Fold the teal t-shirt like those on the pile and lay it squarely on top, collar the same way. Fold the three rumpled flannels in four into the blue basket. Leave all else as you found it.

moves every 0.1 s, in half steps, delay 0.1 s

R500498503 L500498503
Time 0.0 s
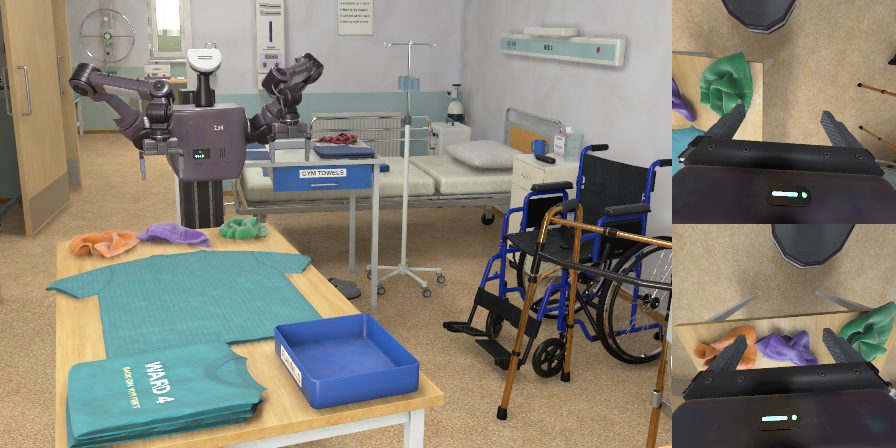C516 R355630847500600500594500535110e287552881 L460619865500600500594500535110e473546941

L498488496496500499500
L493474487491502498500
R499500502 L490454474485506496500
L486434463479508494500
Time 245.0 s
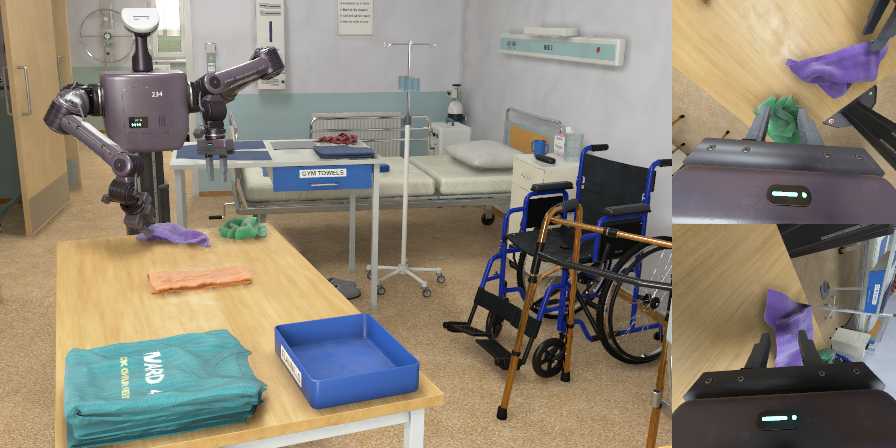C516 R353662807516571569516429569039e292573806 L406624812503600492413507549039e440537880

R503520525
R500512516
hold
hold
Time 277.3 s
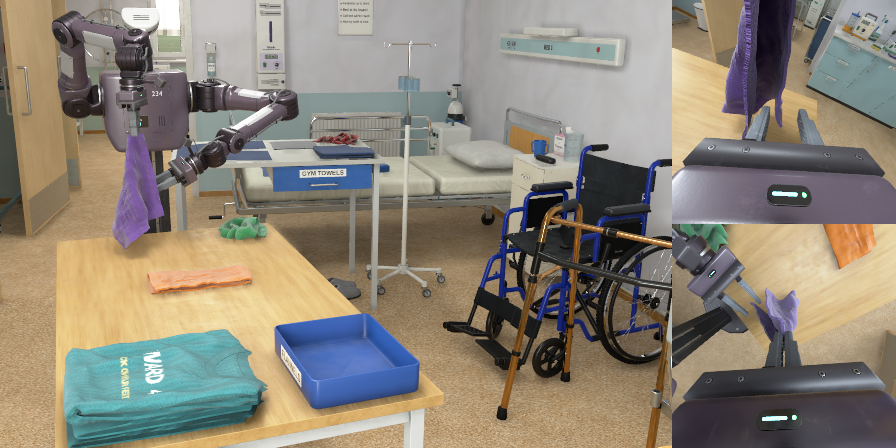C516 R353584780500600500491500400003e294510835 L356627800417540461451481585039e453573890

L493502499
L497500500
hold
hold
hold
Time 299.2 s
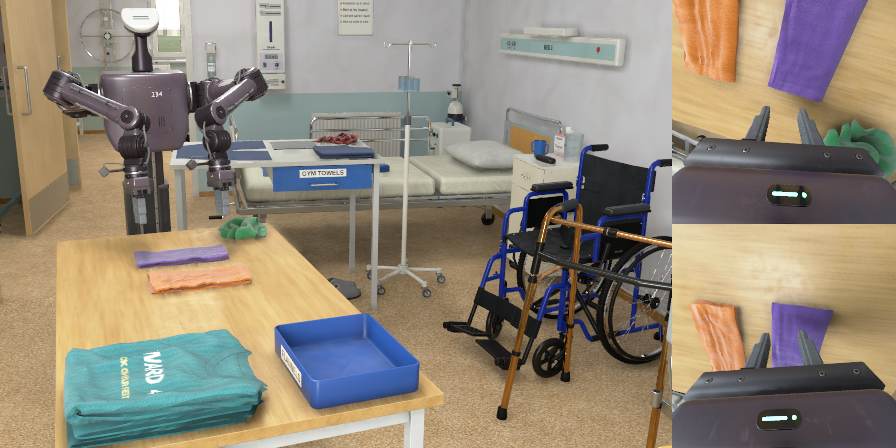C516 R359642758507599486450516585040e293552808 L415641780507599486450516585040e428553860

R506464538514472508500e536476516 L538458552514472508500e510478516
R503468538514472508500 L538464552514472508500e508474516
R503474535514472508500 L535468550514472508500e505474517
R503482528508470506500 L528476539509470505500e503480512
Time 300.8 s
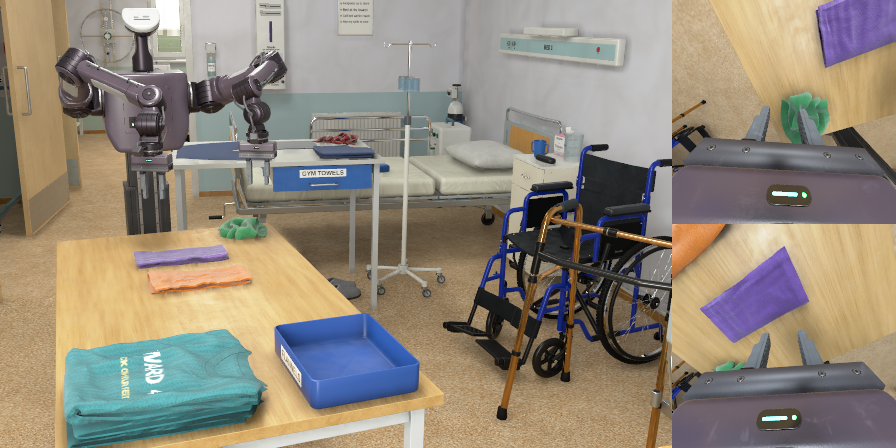C516 R365630778500600500400500508040e301537815 L439625808500600500400500508040e442540881

R506496522500470500500 L522494527500470500500
R504496518500474500500 L518496522500474500500
R505498514500480500500 L512496517501480498500
R501498508500490500500 L504496511501488498500
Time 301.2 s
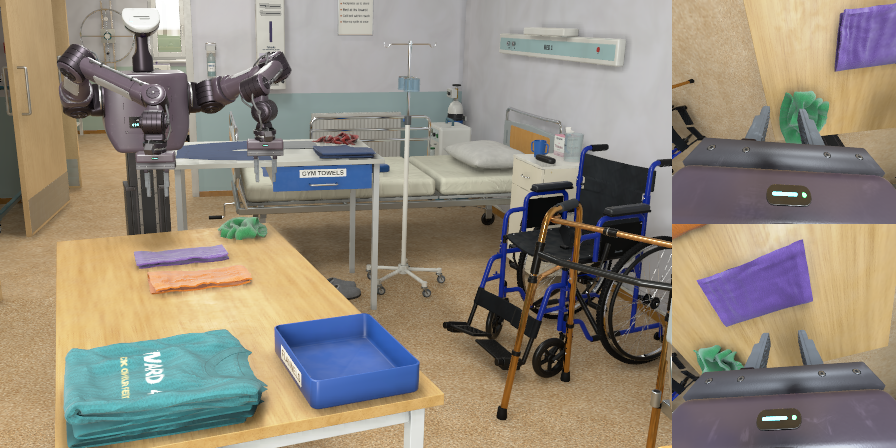C516 R367629782500600500401500486040e302534817 L444624813500600500401500486040e446541886

R496498505501496498500 L499496504
hold
L499498502
hold
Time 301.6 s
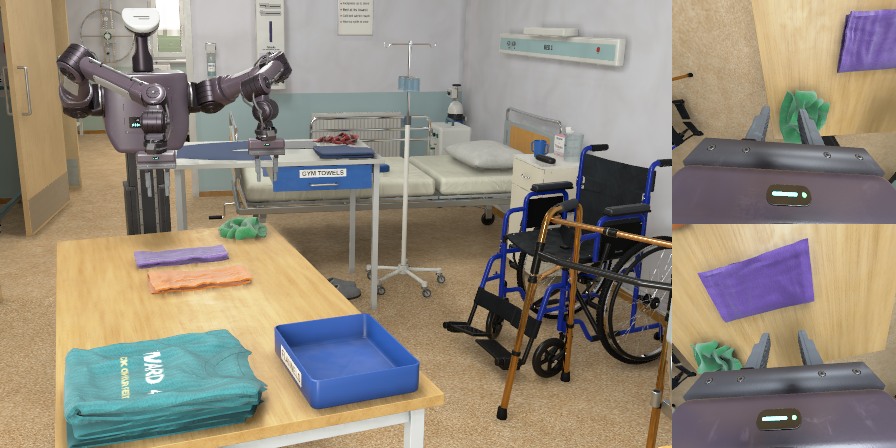C516 R367629782500600501402500483040e302534817 L445624814500600500402500483040e446541887

hold
hold
hold
L495498503
hold
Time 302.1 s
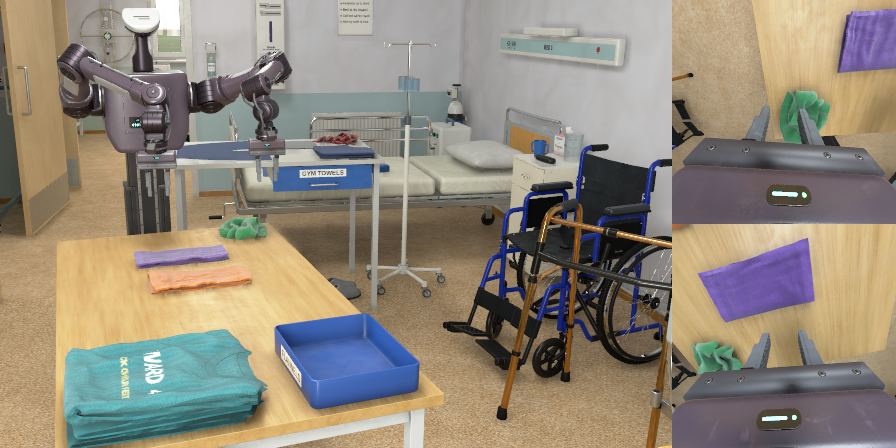C516 R367629782500600501402500483040e302534817 L445624814500600500402500483040e446541887

L496496502
hold
hold
hold
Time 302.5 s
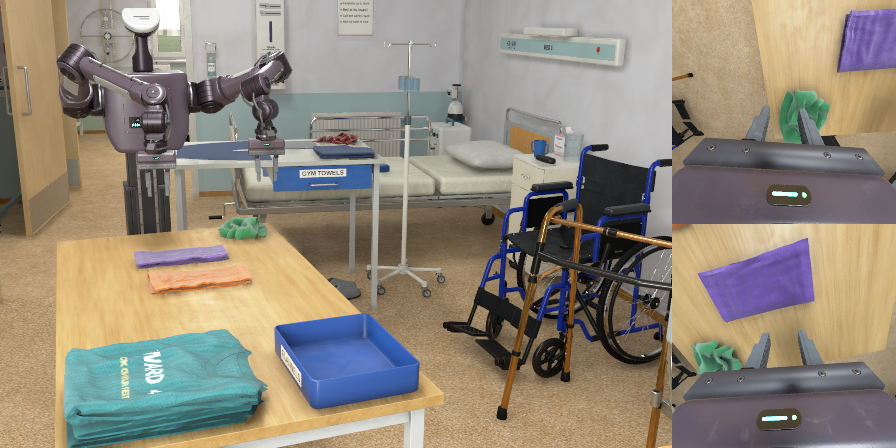C516 R367629782500600501402500483040e302534817 L445624814500600500402500483040e446541887

B498503500
B493510500
R499498504 B485520500
B477530500
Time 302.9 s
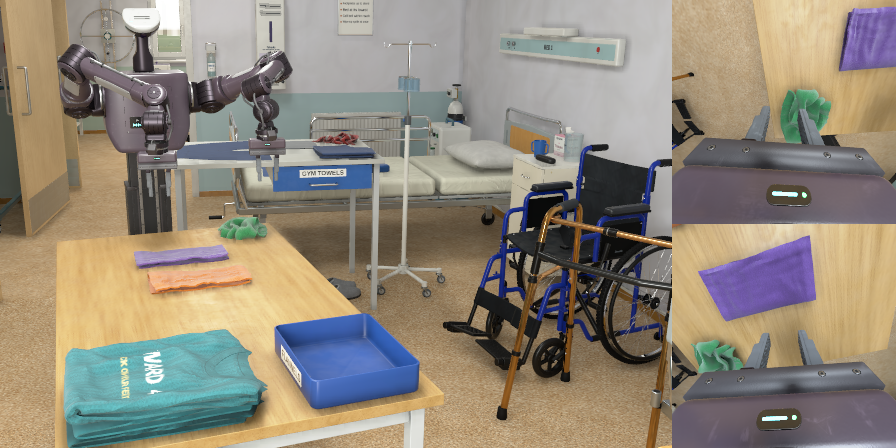C516 R368629784500600501402501483040e303534819 L446624816500600501401501483040e447541889

L506498512497498500500 B470539500
B466546500
B464549500
B464549499
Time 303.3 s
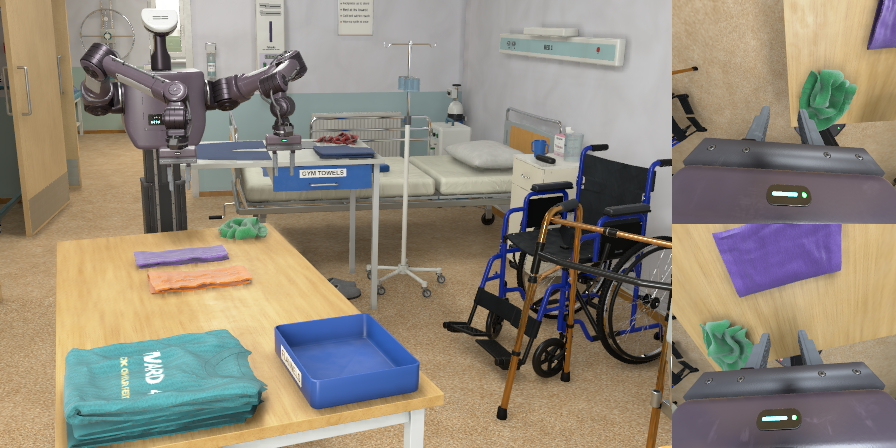C516 R381629805500600500402500483040e314533836 L459624836500600499402500482040e459541907

B465547499
L492498497 B468544499
B472538500
B478530500
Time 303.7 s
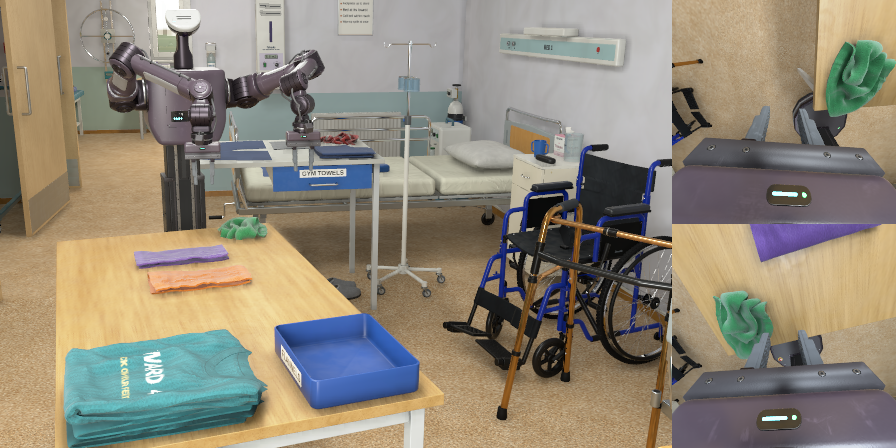C516 R395629825500600500401500483040e328534858 L473624857500600500402500482040e473541928

B485520500
B493509500
hold
hold
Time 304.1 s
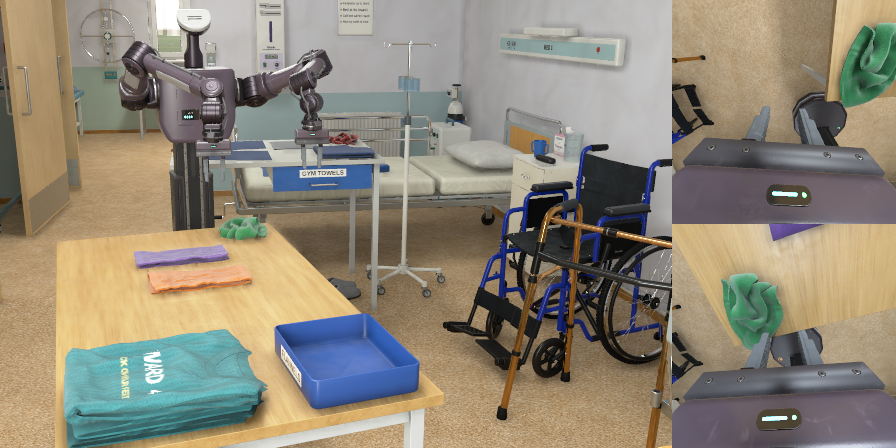C516 R400629834500600500401500483040e335534868 L478624865500600499402500482040e479541937

hold
hold
hold
hold
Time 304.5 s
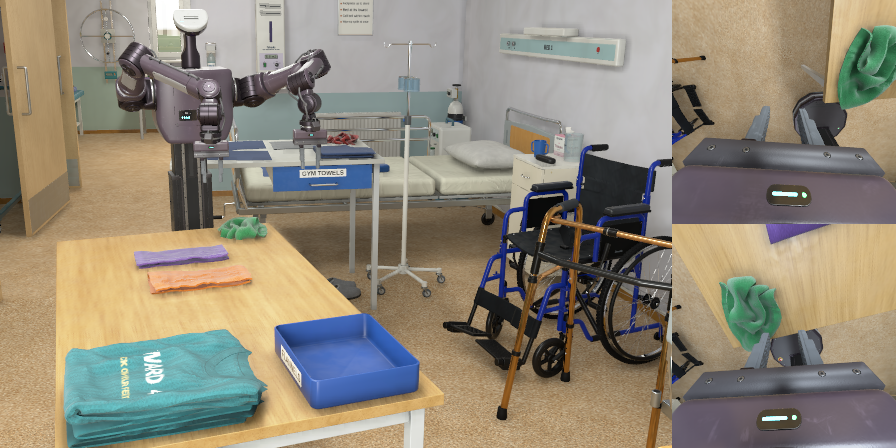C516 R399629832500600501401500483040e334534867 L477624864500600500402500482040e479541937

hold
R494502498500500500500
hold
R496498502500500500497 L496498502500500500506
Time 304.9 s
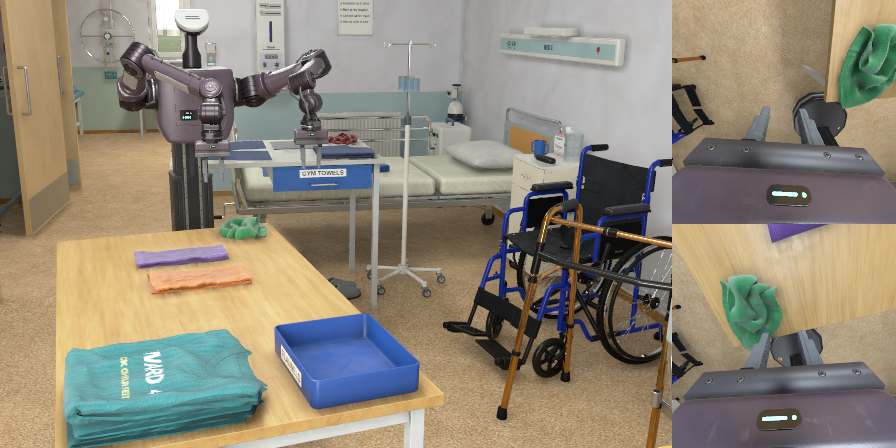C516 R399629833500600500401500483040e335534868 L477624864500600500402500482040e479541938

R494500501500502497500 L490504510496496502500
R490506500502502494500 L478512518491490505500
R481512495504504488500 L466522527487484510500
R476516489505506484500 L453528534482478514500
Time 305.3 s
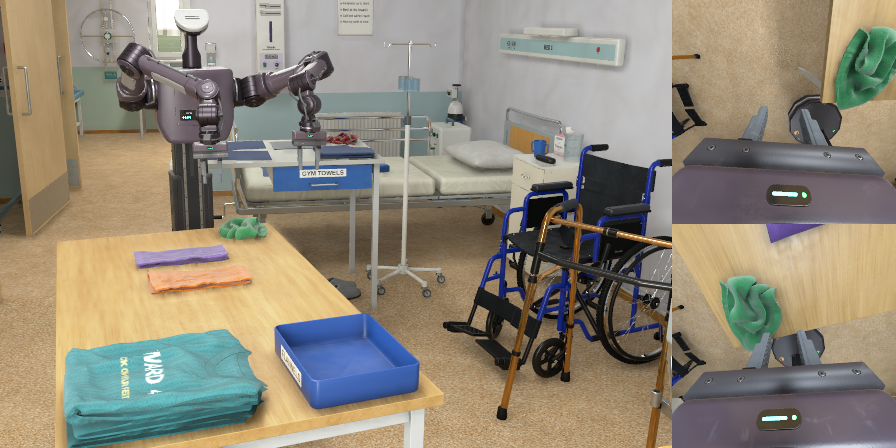C516 R398630832503600502401503484037e333534867 L474626866497600495403496477046e482542941

R473520486506506482500 L446532536479474514500
R474520487509506482500 L444532535478474516500
R479518488509506482500 L448532533479474517500
R480518490506506482500 L451532533479474517500
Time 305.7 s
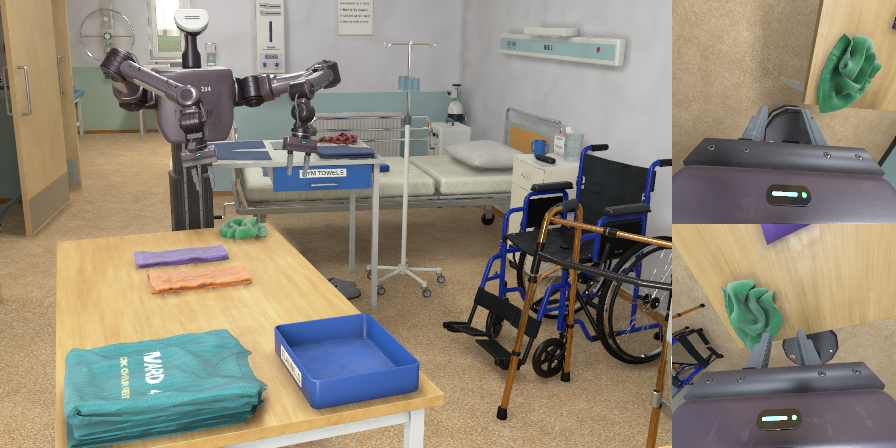C516 R393635829517598507402517490037e320538862 L463634874489597478410481461046e489552958

R481518488506508482500 L453532531478474516500
R482518491506508482500 L452528529478474516500
R485516490506506482500 L455528525479474517500
R485516490506506482500 L457528522479476517500
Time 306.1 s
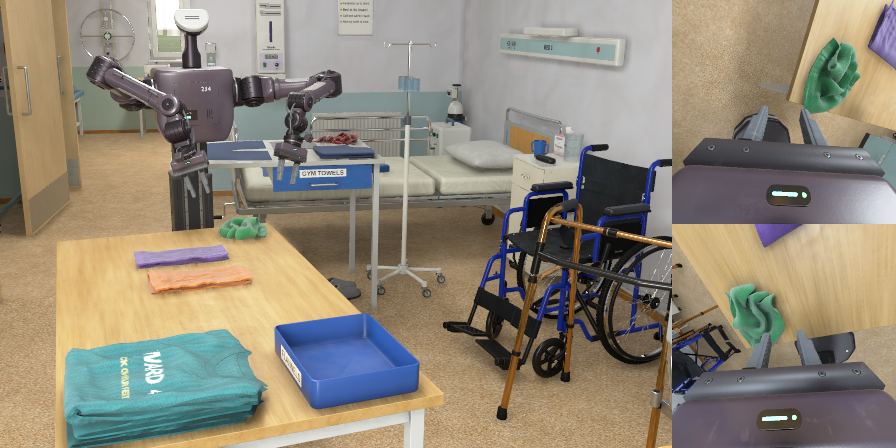C516 R390639827530595510405531496037e309544859 L453640880484590460423463448046e492562974

R489518491506506482500 L460526519479476514500
R492518494506506482500 L462526516479474514500
R495516493506508482500 L463524512478474516500
R497514495508508483500 L465524508478474516500
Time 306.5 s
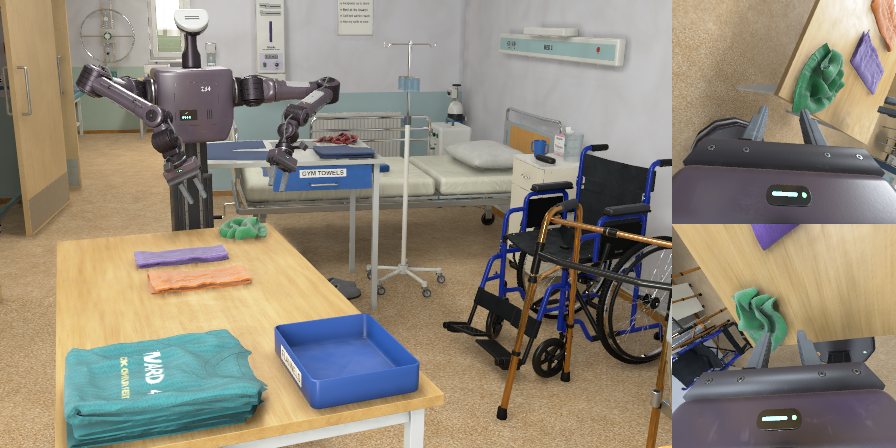C516 R388643824543589513410543502037e300551858 L445647884483580443439446442046e490570987

R498516496508506483500 L466524504478474516500
R501518496506506482500 L468526498478474516500
R504522495506506482500 L467528494478474516500e510510462
R507524495505506484500e492532497 L462532493478474516500e514524437
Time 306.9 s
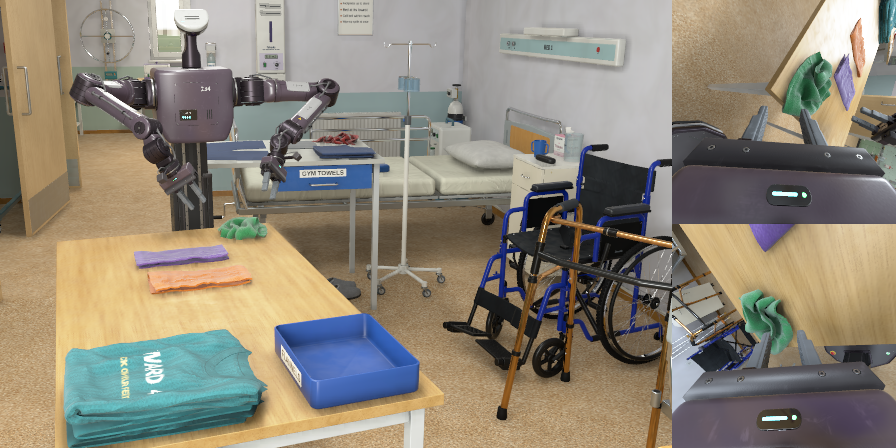C516 R388647823555582516416554509037e295558857 L438653884488568428459430442046e489572991

R508524496505506484500 L462534493478474516500e510550429
R511524499507506485500 L459538494475472516500e503580416
R514526501507506485500 L457542494472468519500e490608409
R519524502505506484500 L461538495475468519500e473618418
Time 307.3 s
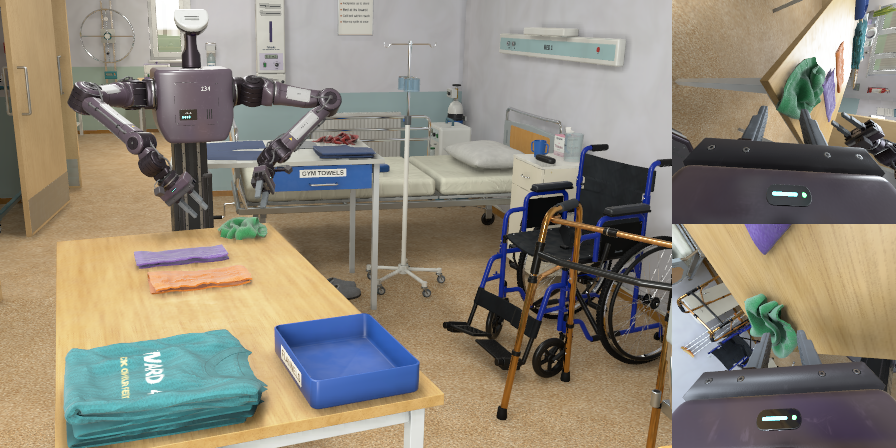C516 R391653822565574517424563516037e293565857 L430660882495555417477418448046e491580978

R522522502505506484500 L467532494476472517500e462610432
R525520504505506484500 L469528494476474514500e451604446
R525518507505506487500 L475522493480476512500e448592472
R522514504504504488500 L481514495484480510500e454572497
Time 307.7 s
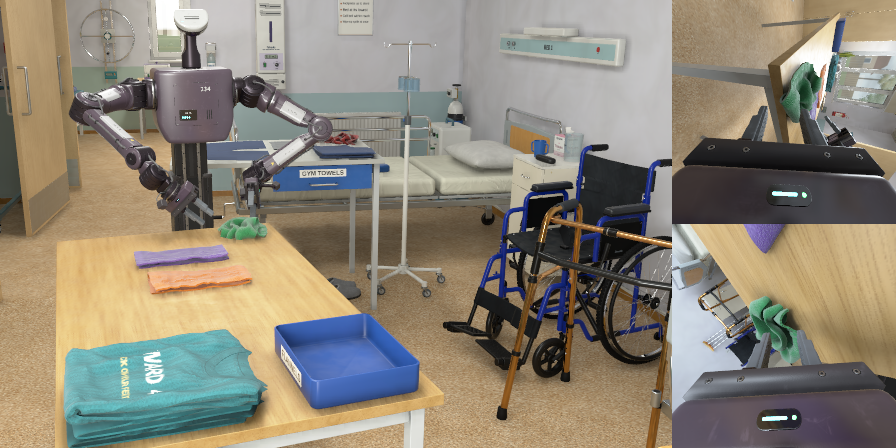C516 R396658822574565517433571522037e293573857 L423668880507540409498408460046e483604963

R515508504 L488508499489488507500e469544507
R508502503500502497500 L496504499495494503500e484522508
R505500504 L498500499
R500500503
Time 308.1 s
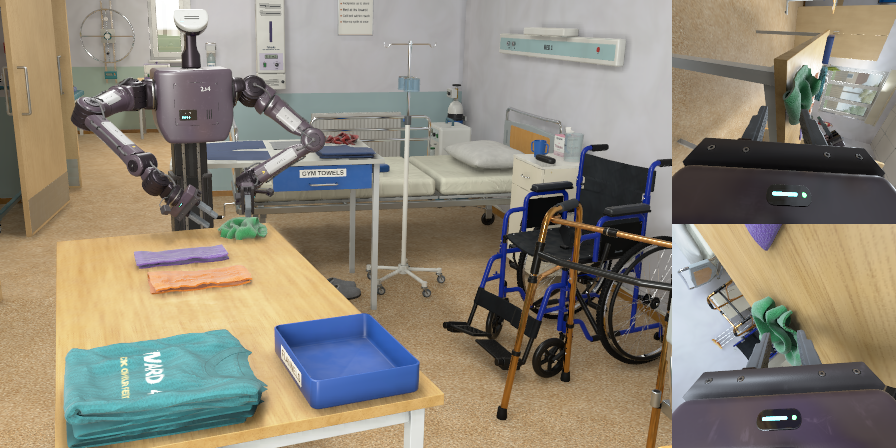C516 R399660823577562516436573524037e294577857 L421670880513534407505406466046e476615964

hold
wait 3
R500498503 L500500503
L503500502
R502498501
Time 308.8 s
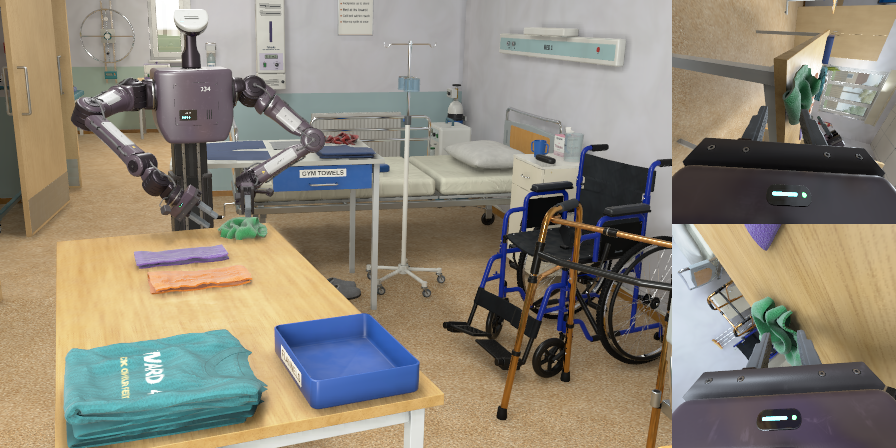C516 R399660823577562516436573524037e294578857 L421670879513534407505406466046e476616964

hold
R500498503
R499498504501500498490
R502502501
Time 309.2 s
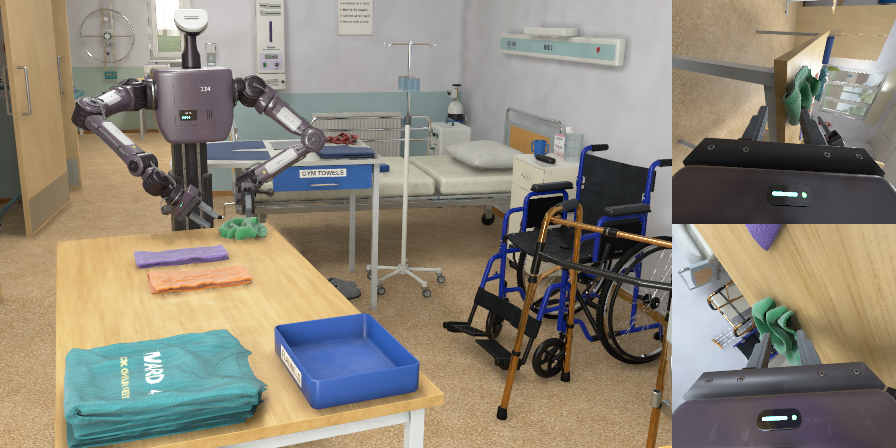C516 R400660823577562516436573524037e294578857 L422670879513534407505406466046e476615964

R506508499500500500500
R511514499
R516520500
R519522502
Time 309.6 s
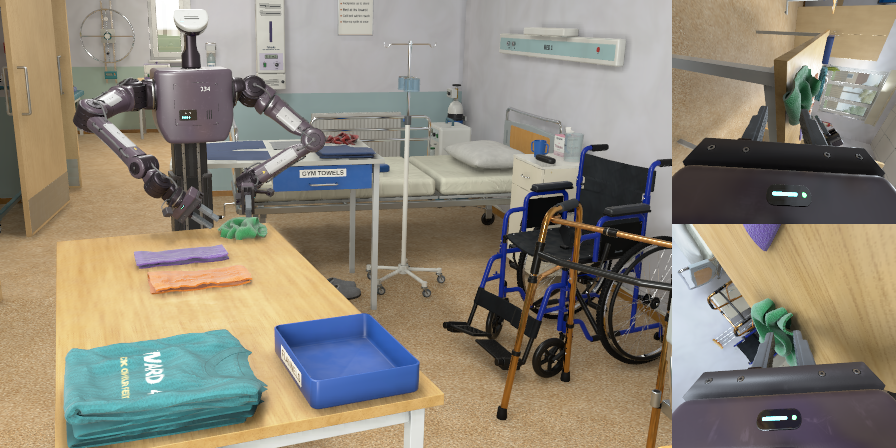C516 R401662822577561517437573525027e296579857 L422670879513534407505406466046e476615964

R522520504
R519516505
R515512507
R509506505
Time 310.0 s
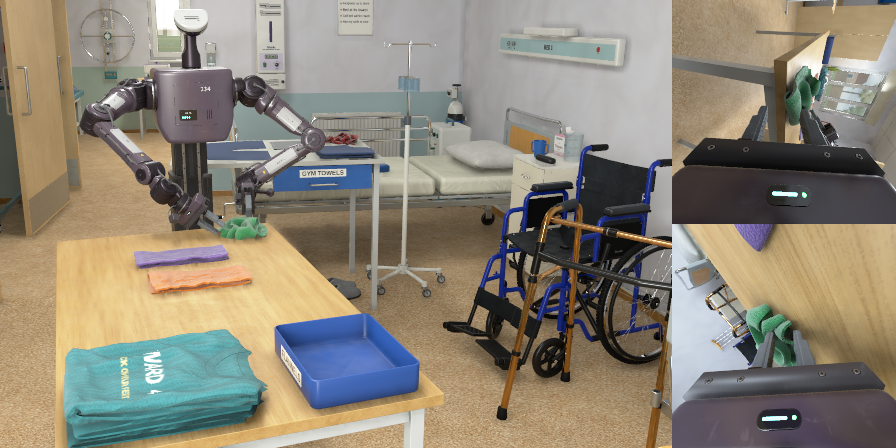C516 R406667823577561517436573525027e301583857 L422670879513534407505406466046e476615964

R505502504
hold
hold
R499498502500500500473
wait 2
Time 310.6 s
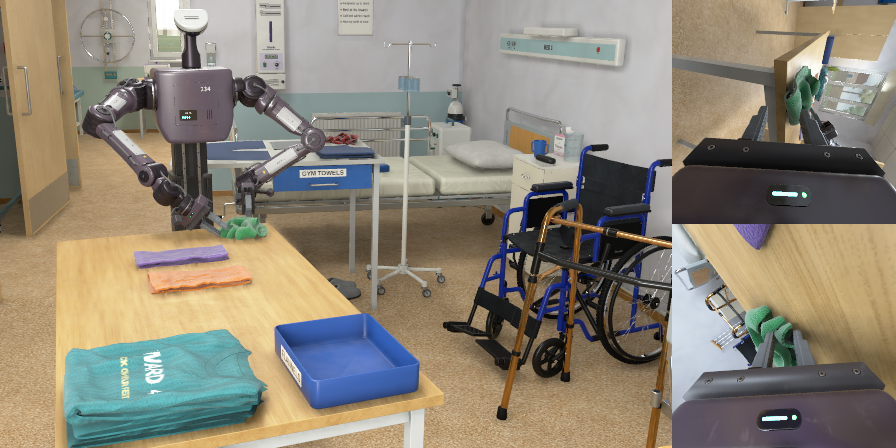C516 R407668823577561517436573525027e303584857 L422670879513534407505406466046e476615964

hold
hold
hold
hold
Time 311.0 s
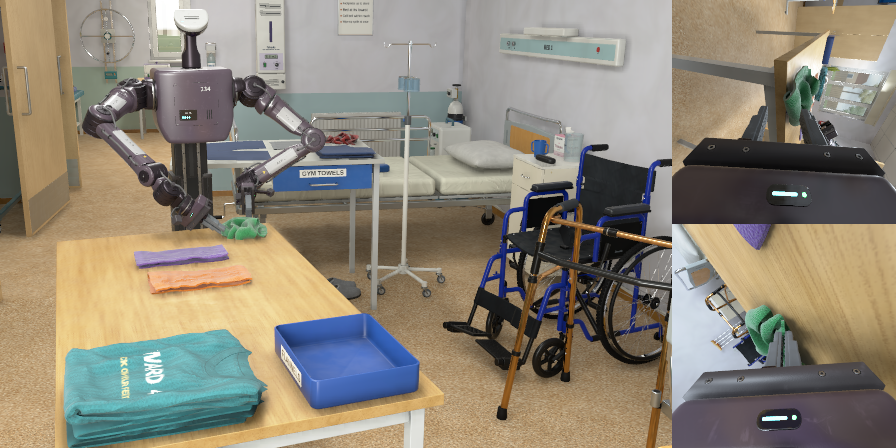C516 R407668823577561517436573525003e303584857 L422670879513534407505406466046e476615964

hold
R500498503
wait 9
R496490499493500502500 L498498503499498504500
R490480497488500503500 L499496504499496507500e497502513
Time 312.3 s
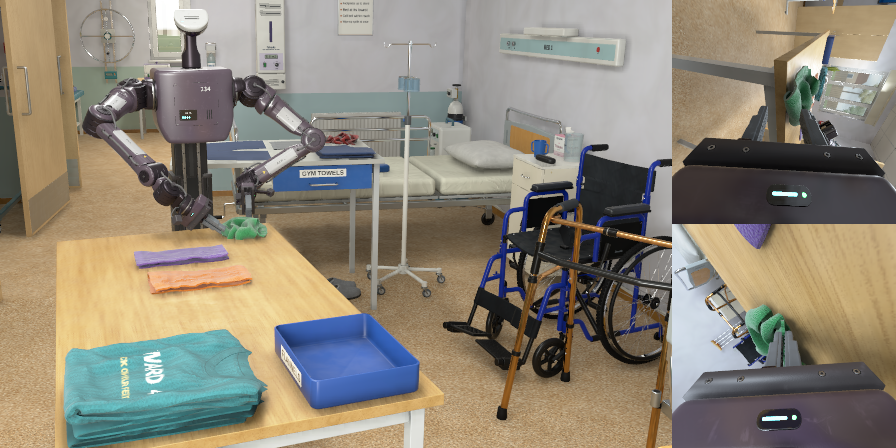C516 R408668823577561517436573525003e303584857 L422670879513534407505406466046e476615964

R485466496483500505500 L501492506498496509500
R486456499481500505500 L501490506497496510500e502498517
R486454499481500505500 L499488504497496510500e502500517
R490454500483498505500 L498488503499496512500e503498515
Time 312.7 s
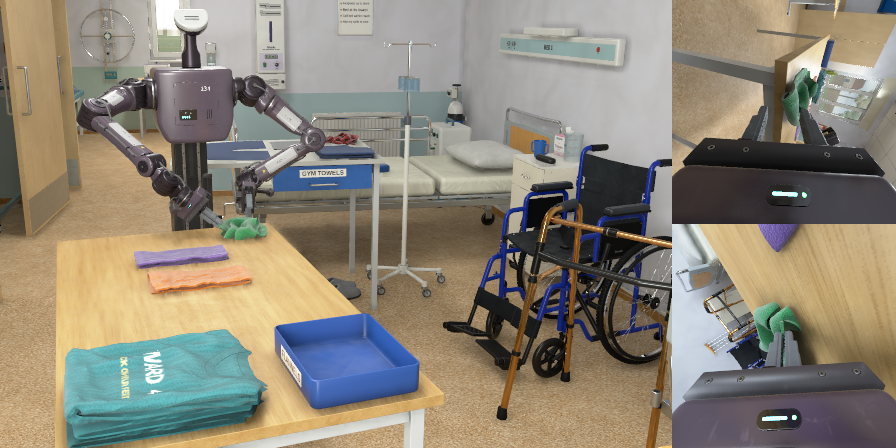C516 R405661822575565509434573516003e298577856 L422668880514534407512406467046e476616967

R494452501482498504500 L499486502497496513500e502498514
R494454501481500505500 L500486500497496513500e503498512
R496454502477500507500 L497486500496494518500
R497454500474500507500 L496484499494492523500
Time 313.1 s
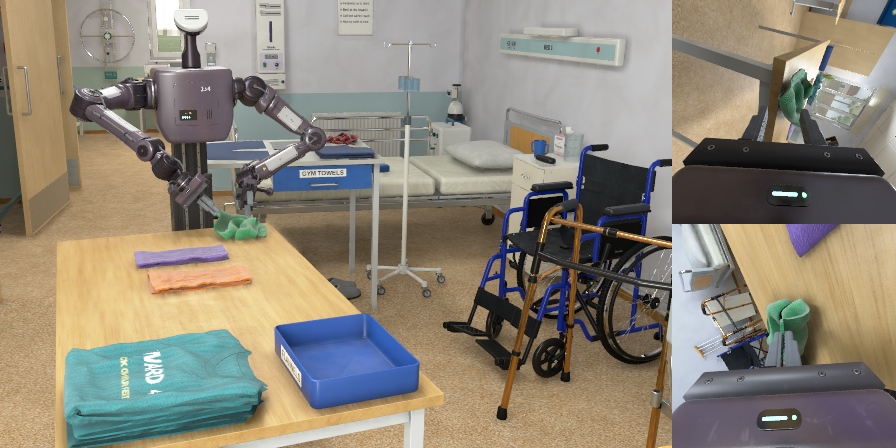C516 R404651822573569500431572506003e293569857 L422666880513534407522408469046e476615971

R497454500471498508500 L493484499495492526500
R496454502471498508500 L492482497496492525500
R498450503474500507500e499462504 L491480495496490525500
R498450503475500506500e498460506 L491480495497492523500
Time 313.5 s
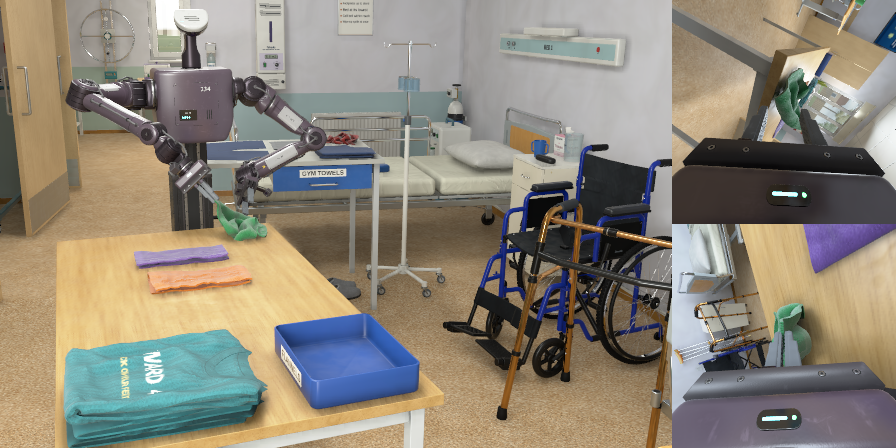C516 R403641822568571485427568490003e290562858 L421662879513533407541412474046e476616971

R500450503475500506500e498468506 L491480495497492523500
R498452503474500507500e501472506 L491480493496492522500
R498450503474500507500 L488480493496492522500
R498450503475500506500 L488480493496492522500
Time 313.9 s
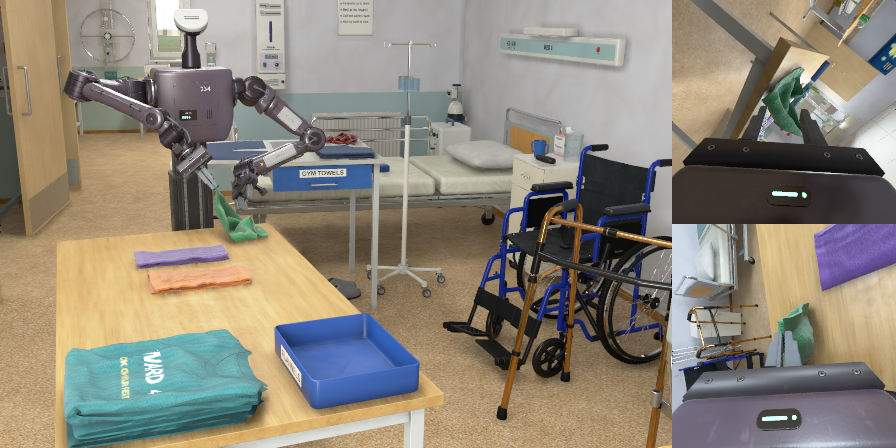C516 R403631822565571471424561478003e289554860 L419658878513533407558421480046e475616971

R499450504475500506500 L488482493497492523500
R499450504474500507500 L489482491496492525500e488512509
R500452503473500509500 L487482490495490526500
R502454504471500508500 L486482492496490528500
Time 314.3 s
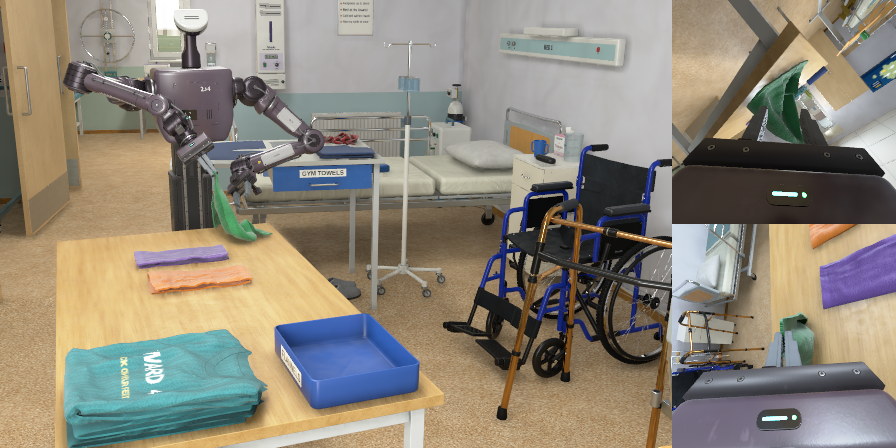C516 R402620822561567458421552467003e289547861 L417654876513533406572432486046e473619971

R502456504471500508500 L487484490495490529500
R502456504471500508500e519466508 L487484487493490528500
R505456504471498508500 L485484486495490526500
R506456505471500508500 L485484486495490529500
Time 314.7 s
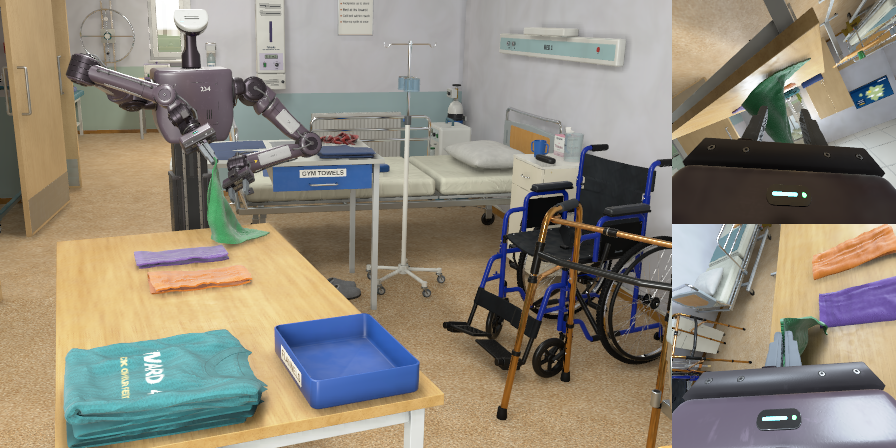C516 R403610823557560444418538457003e292541863 L414651873513532406586449495046e471622970

R507456508471500508500 L484486485495490529500
R507456508471500508500 L482486484496492528500
R508456506472500506500 L484486482496490528500
R509456507472500506500 L482486481495490529500
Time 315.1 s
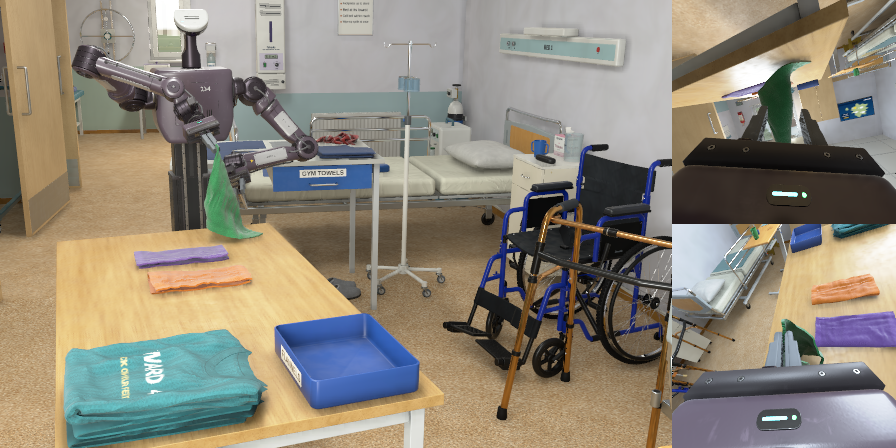C516 R405601824554549432417523450003e297535864 L411648869513532406595469503046e467625968

R509456507471500508500 L480486480493490528500
R510458510473500509500e538472510 L482486481495490526500e482512478
R508464509477500507500 L485488483497492523500e488508480
R505474507482500504500 L489490489496494518500
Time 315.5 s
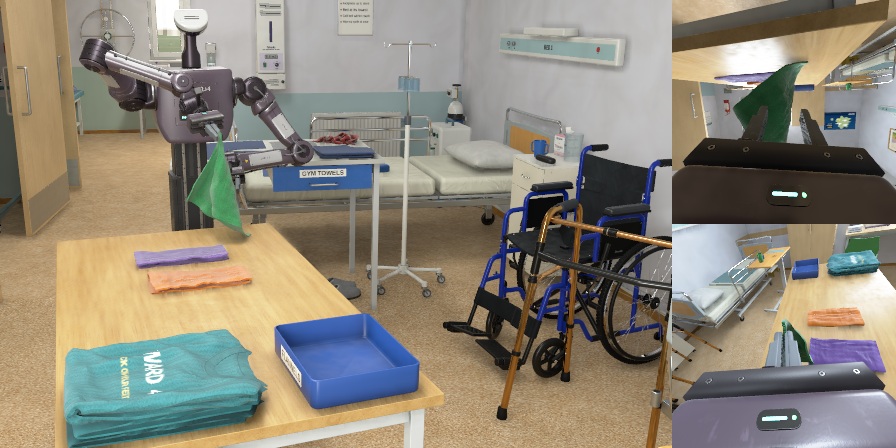C516 R407591825552537423416507446003e303530866 L407645864514531406599491512046e462629965

R503484505489500501500 L492494494497498510500
L494496498499500504500
R499496502499500502500
R499498502499500502500
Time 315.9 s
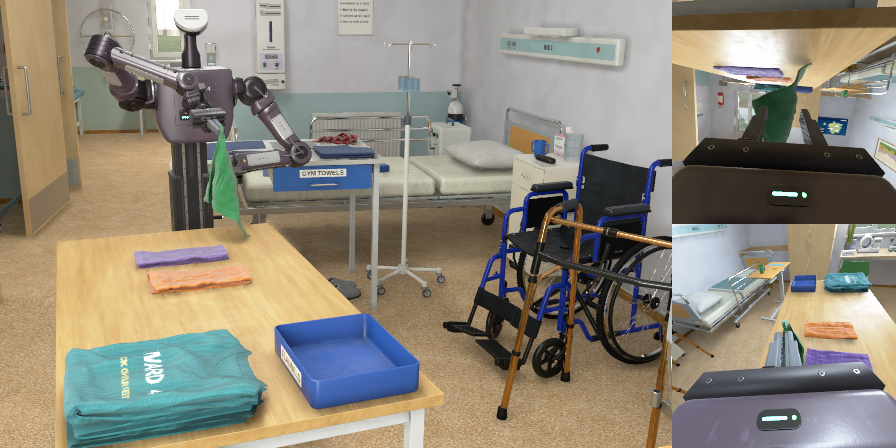C516 R408588826551531420416501446003e306528867 L405644862513531406599500514046e461630963

hold
hold
hold
hold
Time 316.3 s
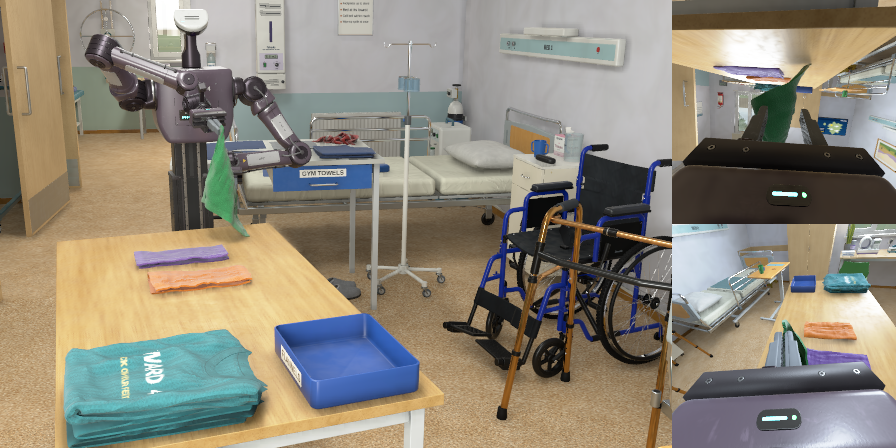C516 R408588826551531420416500446003e307528867 L405644862513531406599500514046e461630963

hold
hold
hold
hold
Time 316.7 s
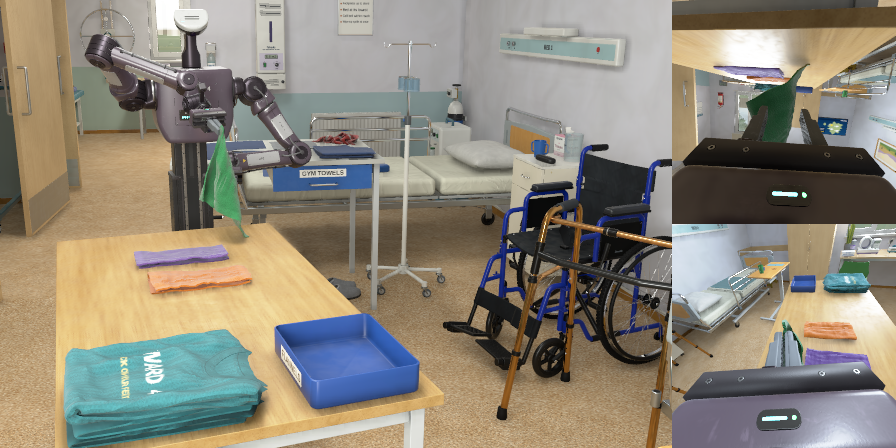C516 R408588826551531420416500446003e307528867 L405644862513531406599500514046e461630963

hold
hold
hold
hold
